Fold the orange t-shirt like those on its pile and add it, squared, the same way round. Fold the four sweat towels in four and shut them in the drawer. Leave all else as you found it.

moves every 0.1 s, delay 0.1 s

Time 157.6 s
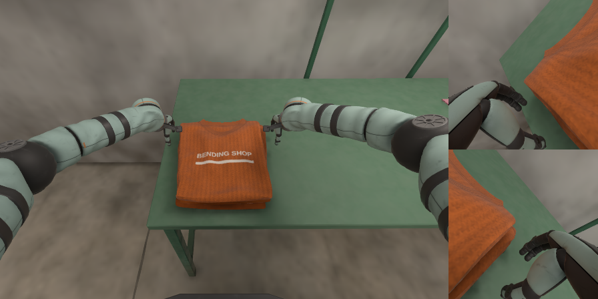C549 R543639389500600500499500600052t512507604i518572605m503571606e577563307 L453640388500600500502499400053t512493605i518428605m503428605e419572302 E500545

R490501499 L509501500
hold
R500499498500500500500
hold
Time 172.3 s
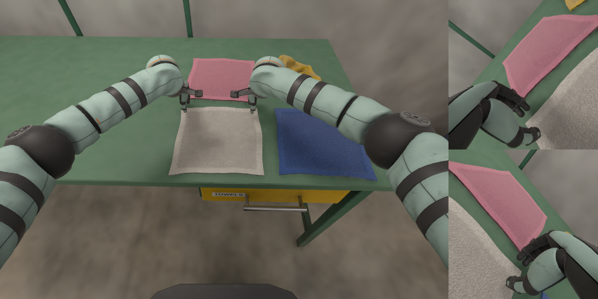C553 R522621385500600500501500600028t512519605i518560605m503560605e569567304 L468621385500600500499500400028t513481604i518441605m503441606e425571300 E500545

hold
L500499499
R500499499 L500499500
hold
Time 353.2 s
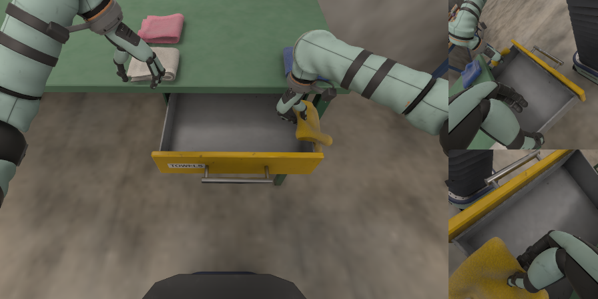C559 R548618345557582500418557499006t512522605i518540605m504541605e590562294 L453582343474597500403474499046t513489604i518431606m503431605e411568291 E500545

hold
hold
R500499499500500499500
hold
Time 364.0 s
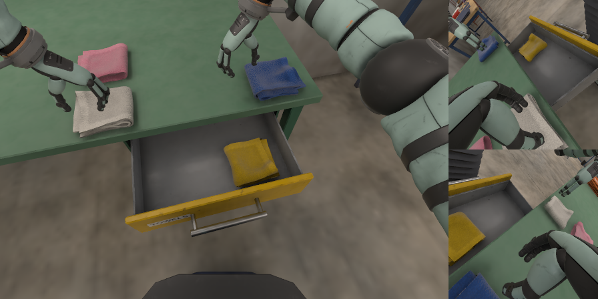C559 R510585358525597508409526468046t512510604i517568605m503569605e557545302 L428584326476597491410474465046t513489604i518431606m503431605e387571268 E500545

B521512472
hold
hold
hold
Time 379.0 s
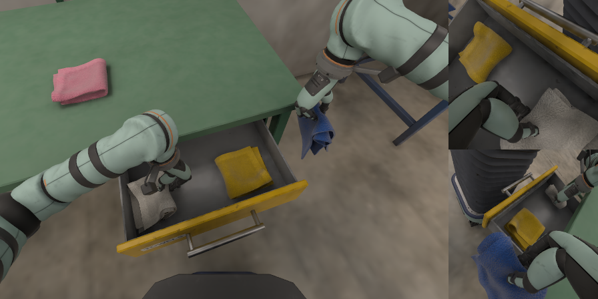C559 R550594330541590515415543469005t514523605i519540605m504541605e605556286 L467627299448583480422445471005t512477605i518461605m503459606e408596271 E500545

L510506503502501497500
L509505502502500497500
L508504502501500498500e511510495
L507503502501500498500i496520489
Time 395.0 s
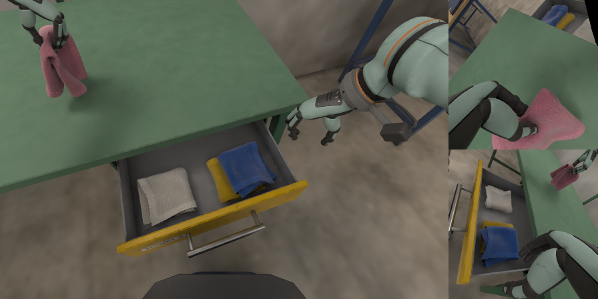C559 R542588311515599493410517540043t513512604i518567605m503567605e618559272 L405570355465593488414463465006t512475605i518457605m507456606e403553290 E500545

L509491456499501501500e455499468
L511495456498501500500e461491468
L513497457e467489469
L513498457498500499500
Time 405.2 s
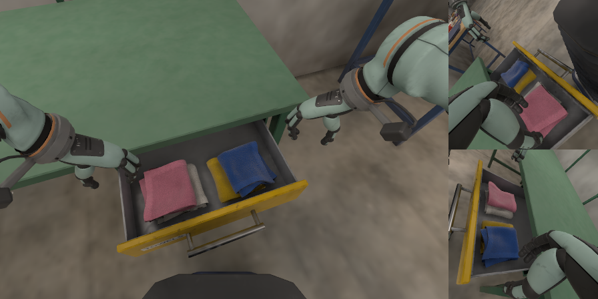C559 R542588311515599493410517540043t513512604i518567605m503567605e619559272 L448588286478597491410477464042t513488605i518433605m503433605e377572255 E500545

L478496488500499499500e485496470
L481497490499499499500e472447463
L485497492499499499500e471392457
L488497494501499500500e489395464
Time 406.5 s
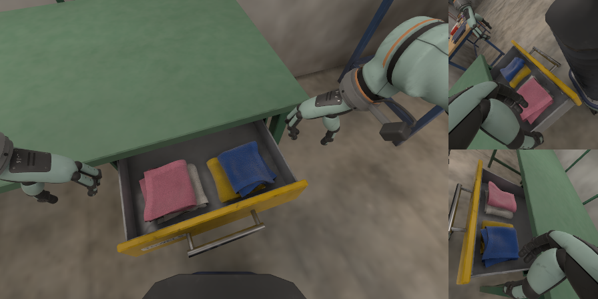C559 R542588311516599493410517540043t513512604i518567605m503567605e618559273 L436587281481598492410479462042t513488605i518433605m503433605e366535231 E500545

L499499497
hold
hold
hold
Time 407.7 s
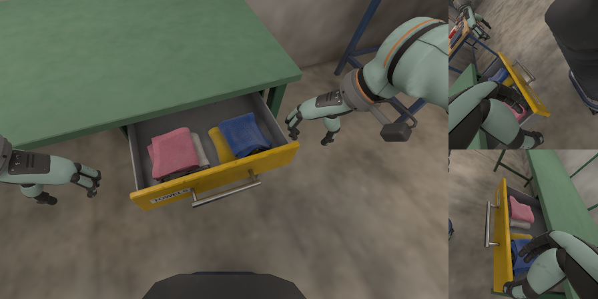C559 R542588312516599493410517540043t513512604i518567605m503567605e618559274 L436587281481598492410480462042t513488605i518433605m503433605e366536232 E500545

B479500500
hold
hold
hold
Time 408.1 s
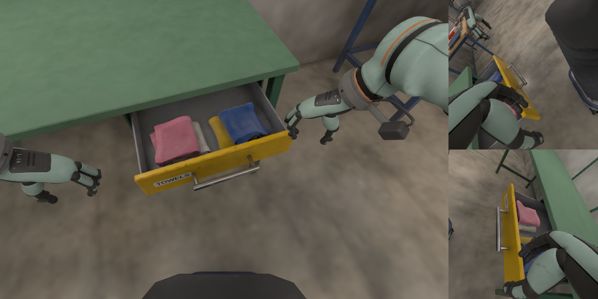C559 R542588312516599493410517540043t513512604i518567605m503567605e618559273 L436587281481598492410479462042t513488605i518433605m503433605e366536231 E500545

hold
hold
hold
hold
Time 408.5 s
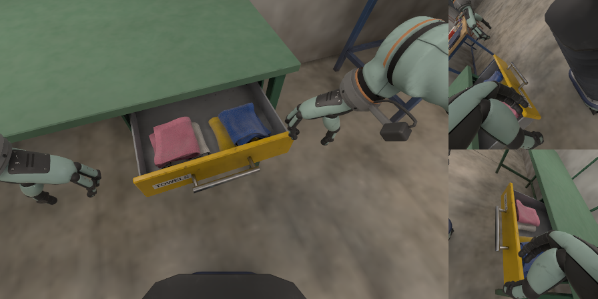C559 R542588311516599493410517540043t513512604i518567605m503567605e619559273 L436587280481598492410479462042t513488605i518433605m503433605e366536231 E500545

hold
hold
hold
R497499497502503502500t500501500i500499500
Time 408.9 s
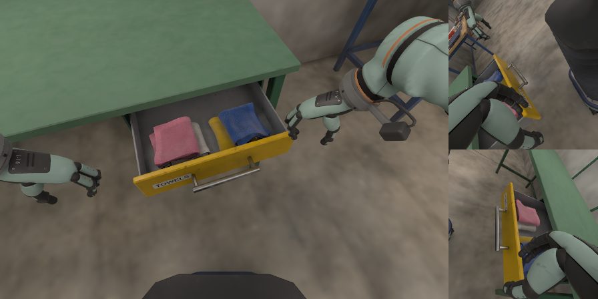C559 R542588311516599493410517540043t513512604i518567605m503567605e618559272 L436587280481598492410479462042t513488605i518433605m503433605e366536230 E500545

R494500495503506503500t500506500i500497500m500498500
R491502494504508505500t500502500i500498500m500499500
R488505494505510506500t500504500i500498500m500498500
R485507493506512507500t500498500i500500501m500499500
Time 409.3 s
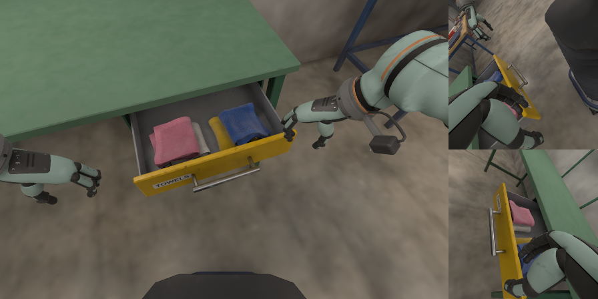C559 R537590309508600497415508551038t513515604i518565605m503565605e619562271 L436587280481598492410479462042t513488605i518433605m503433605e366536231 E500545

R483509492506513508500i500501500m500500501
R482511492506514508500t500498500m500501500
R481513492507514508500
R480514492507514509500
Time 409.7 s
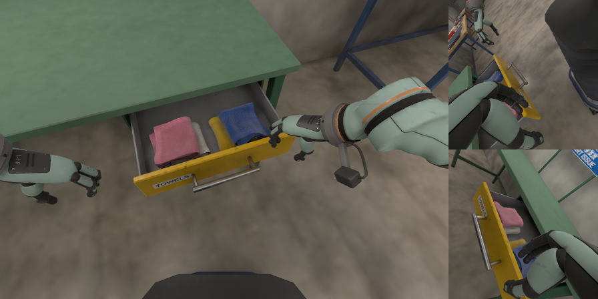C559 R529595307496600506427493568040t512513605i518566605m503566605e617572269 L436587280481598492410479462042t513488605i518433605m503433605e366536231 E500545

R481514492507513508500e482541493
R482512493507510506500i500499500e472556486
R483510494507508505500e445587465
R487510495506508504500e419597442
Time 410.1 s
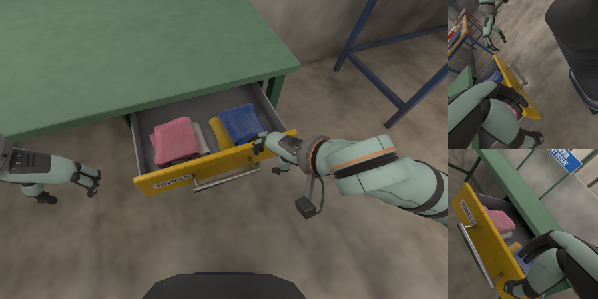C559 R520601304487598518441478578040t513513605i518566605m503566605e602599261 L436587280481598492410479462042t513488605i518433605m503433605e366536231 E500545

R488515495506511503500e425569437
R483521494508513503500e455535448
R480524493509513504500
R481523494509511504500
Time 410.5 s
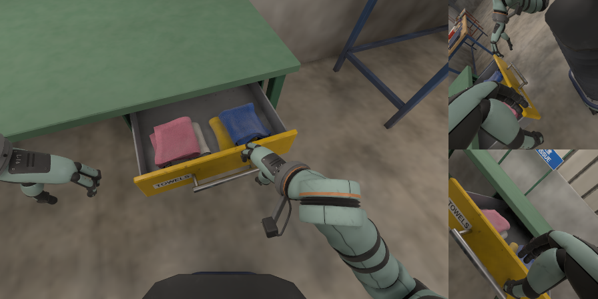C559 R513610303486594530458467584040t513513605i518565605m503566605e580619237 L436587280481598492410480462042t513488605i518433605m503433605e367536231 E500545

R484519495508509503500
R487516496506507502500
R492510498504505502500
R497504499
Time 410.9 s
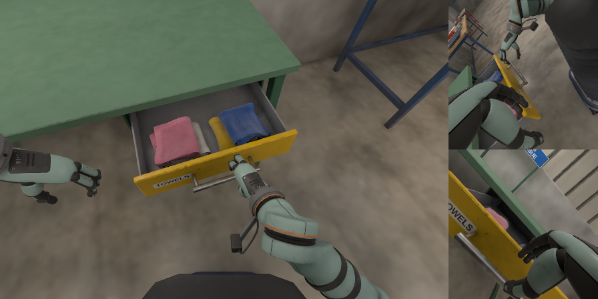C559 R507617301486591540469458585040t513513605i518565605m503566605e577621229 L436587280481598492410479462042t513488605i518433605m503433605e367536231 E500545

hold
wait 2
R501498499
R501499499
R501504502
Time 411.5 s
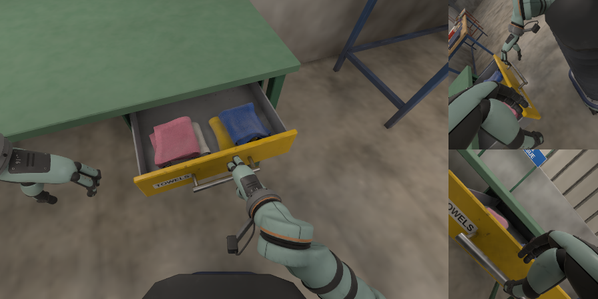C559 R507618301486591540469458585040t513513605i518565605m503566605e577621229 L436587280481598492410479462042t513488605i518433605m503433605e367536231 E500545

R500509506
R499513508
R498517509
R498518509e505498508
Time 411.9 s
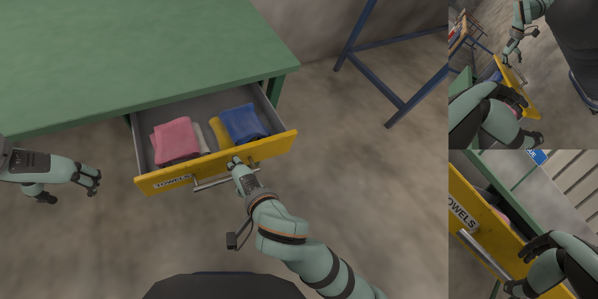C559 R506623304486591540469458585040t513513605i518565605m503566605e578621230 L436587280481598492410479462042t513488605i518433605m503433605e367536231 E500545

R498517508
R498515507
R499512505
R500506502
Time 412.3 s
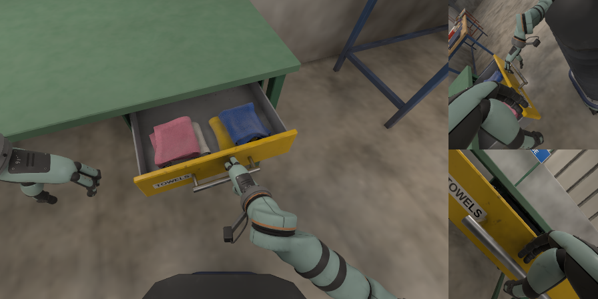C559 R505631308486591540469458585040t513513605i518565605m503566605e579620232 L436587280481598492410479462042t513488605i518433605m503433605e367536231 E500545

hold
hold
Rt500503500i500497500m500497500
Rt500505500i500495500m500495500
hold
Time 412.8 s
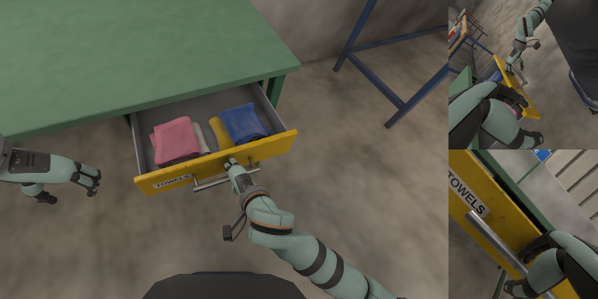C559 R505632309486591540469458585036t513515605i518563605m503564605e579620232 L436587280481598492410479462042t513488605i518433605m503433605e367536231 E500545

Rt500505500i500495500m500495500
Rt500504500i500495500m500495500
Rt500504500m500495500
Rt500504500i500495500m500495500
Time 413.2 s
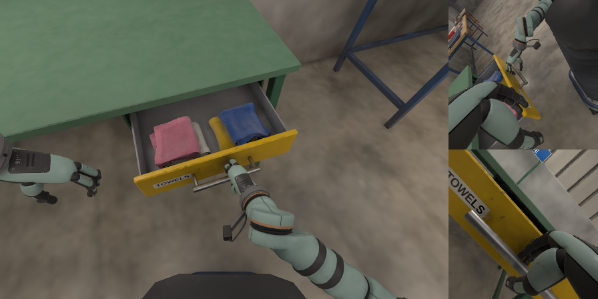C559 R505632309486591540469458585025t513520605i518557605m503558605e579620232 L436587280481598492410479462042t513488605i518433605m503433605e367536231 E500545

Rt500505500i500495500m500495500
Rt500505500i500495500m500495500
Rt500505500i500495500m500495500
Rt500505500i500495500m500495500
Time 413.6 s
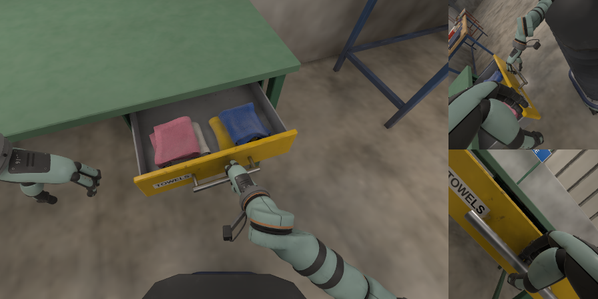C559 R505632309486591540469458585014t513525605i518552605m503552605e579620232 L436587280481598492410479462042t513488605i518433605m503433605e367536231 E500545

Rt500505500i500495500m500495500
Rt500505500i500495500m500495500
Rt500505500i500499500m500495500
Rt500506498i500496498m500498499
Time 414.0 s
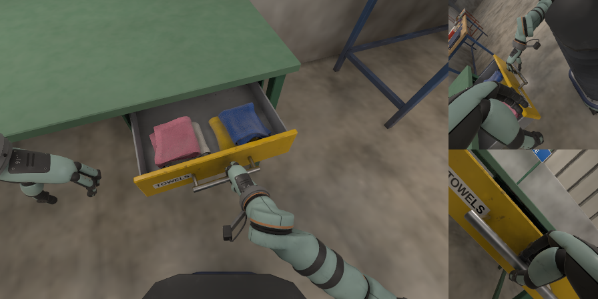C559 R505632309486591540469458585006t513529605i518548606m503547606e579620232 L436587280481598492410479462042t513488605i518433605m503433605e367536231 E500545

Rt501516493i499489495m500496497
Rt503526487i499482491m501493495
Rt503527486i498481491m501491495
hold
Rt503524488
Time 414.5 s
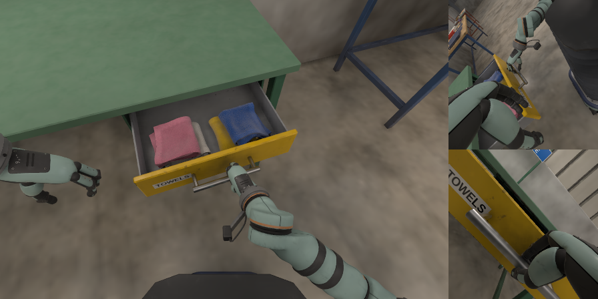C559 R505632308486591540469458585000t513533603i517546604m504545604e580620232 L436587280481598492410479462042t513488605i518433605m503433605e367536230 E500545

hold
hold
R499495501
R498496504
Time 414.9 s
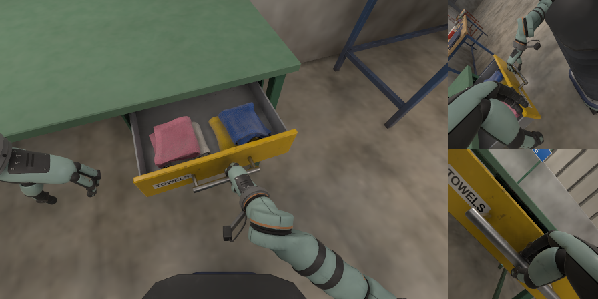C559 R504633309486591540469458585000t513533603i519544604m505544604e579620232 L436587280481598492410479462042t513488605i518433605m503433605e366536230 E500545

R497496507501500500500i497485493m499495498
R496495509502500501500t503526487i498488494m499498499
R496495512502500501500m500498499
R495495515502500501500i499490495
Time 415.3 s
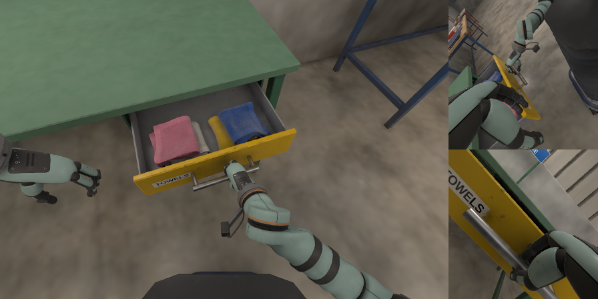C559 R503633312485590542470455584000t512529604i516539602m504540602e578620235 L436587281481598492410479462042t513488605i518433605m503433605e366536231 E500545

R495495517502500500500
R495495517502500500500m500499499
R494495518503500501500
R494495519504500502500e497497517
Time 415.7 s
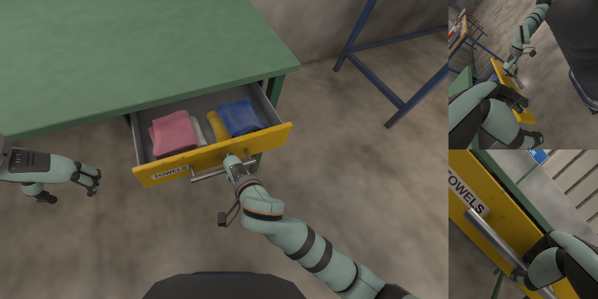C559 R501633318484588545470452582000t512529604i515538602m504539601e576620239 L436587281481598492410479462042t513488605i518433605m503433605e366536231 E500545

R494495519504500502500
R494495519504500501500
R494495519504500501500
R494495519504500502500
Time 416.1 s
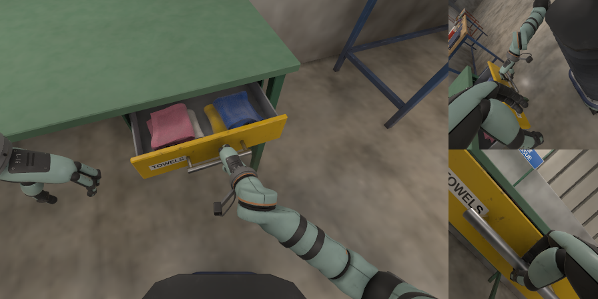C559 R498633326482584551471446579000t512529604i515538602m504539601e574619244 L436587281481598492410479462042t513488605i518433605m503433605e366536231 E500545

R494495519505500502500
R494495519505500502500
R494495519504500502500
R494495519504500501500
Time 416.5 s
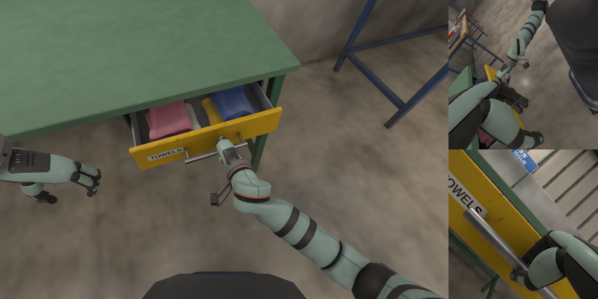C559 R495633333479580556473440575000t512529604i515538602m504539601e571618248 L436587281481598492410479462042t513488605i518433605m503433605e366536231 E500545

R494495519504500501500
R494495519504500502500e493495515
R494495519504500501500
R494495519503500501500
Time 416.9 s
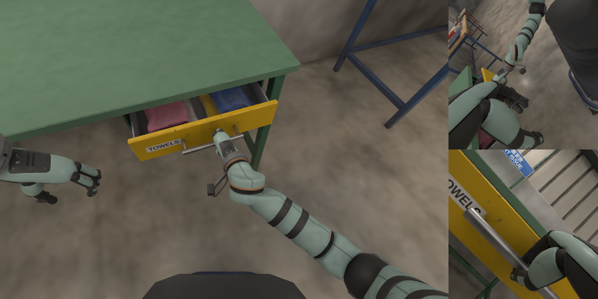C559 R493633340478576561474435571000t512530604i515538602m504539601e568617252 L436587281481598492410479462042t513488605i518433605m503433605e366536231 E500545

R493495519503500501500
R493495519503500501500
R494495519502500501500
R494495518502500501500
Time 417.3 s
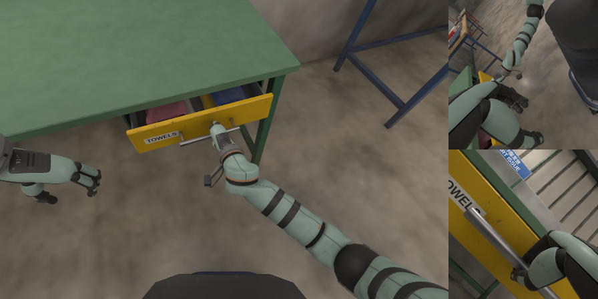C559 R490632347477573564475432569000t512530604i515538602m504539601e564616256 L436587281481598492410479462042t513488605i518433605m503433605e366536231 E500545

R495495516503500501500
R495495515
R495495514502500501500
R496495512
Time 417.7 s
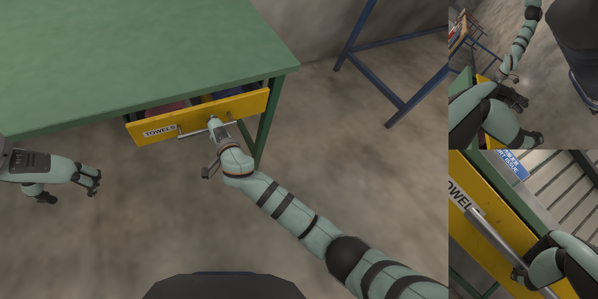C559 R488632353476571567476429566000t512530604i515538602m504539601e560615258 L436587280481598492410479462042t513488605i518433605m503433605e366536231 E500545

R496495511501500500500
R497495510501500500500
hold
hold
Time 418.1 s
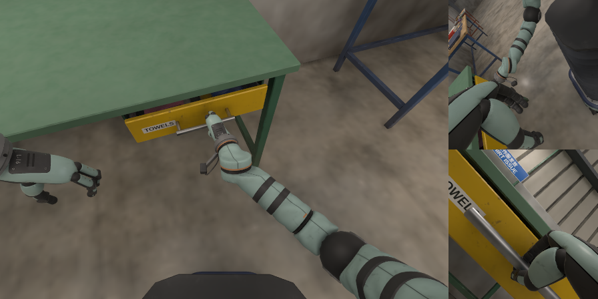C559 R487632355475570567476428565000t512530603i515538602m504539601e558614260 L436587280481598492410479462042t513488605i518433605m503433605e366536231 E500545

R499495503
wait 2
R499495505
R498495506
R497495508501500500500e496495510
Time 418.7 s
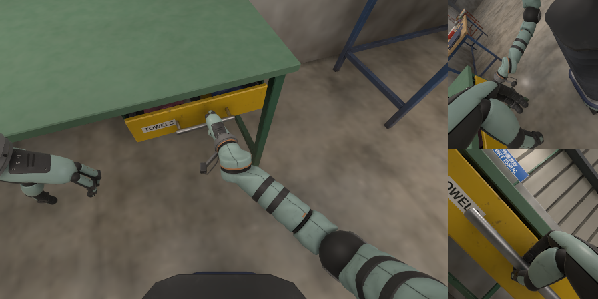C559 R487632356475570567476428565000t512530603i515538602m504539601e558614261 L436587280481598492410479462042t513488605i518433605m503433605e366536231 E500545

R497495510e496494511
R497495511e494494510
R497495510e493494510
R497494510e494494510
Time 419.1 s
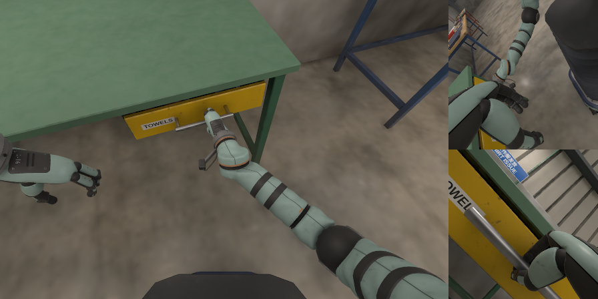C559 R486632359475569568476428565000t512530603i515537602m504539601e556612263 L436587280481598492410479462042t513488605i518433605m503433605e366536231 E500545

R497494510500500501500e493494510
R496495510501500501500e493493510
R497495510
R497494509
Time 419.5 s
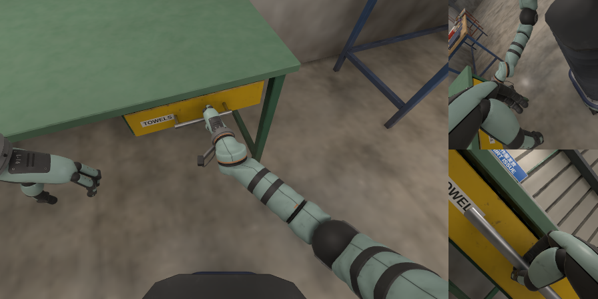C559 R485633362475568569477427564000t512530603i515537602m504539601e554611265 L436587280481598492410479462042t513488605i518433605m503433605e366536231 E500545

R498494507
R498494506i501493496
hold
hold
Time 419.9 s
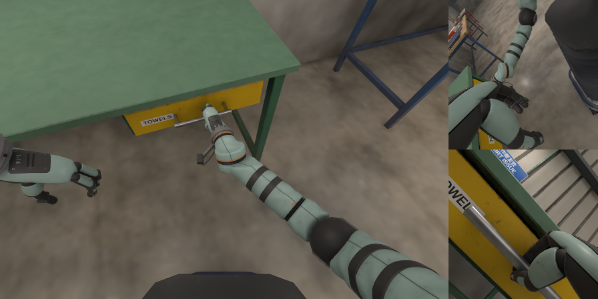C559 R484633363475568569476427564000t512529603i517536601m504539601e553610266 L436587280481598492410479462042t513488605i518433605m503433605e366536231 E500545

R499494503i500494496
R500494500t503518493i500502500m500506502
R501494499t502499500i501518504m500513503
R501494497t501485501i501528504m499524504
